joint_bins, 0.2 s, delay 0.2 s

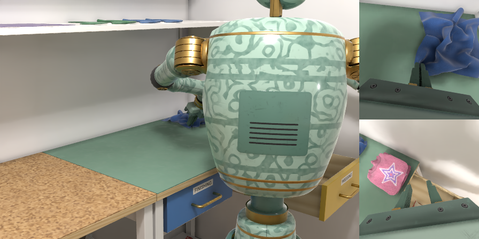R joints 64 34 -55 119 86 -123 97, 517 -132 976, 49 9 -86, 17 -99 0, 38. L joints 75 33 -86 69 64 -89 120, 648 331 824, 40 43 -81, 73 -68 0, 2. Torso joints 304. Base. Camera -1226 52 1312, 96 17 -24, 17 -99 0

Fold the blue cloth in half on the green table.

128 128 128 128 128 128 128 89 126 142 127 148 127 127 130 9 128 128 128 128
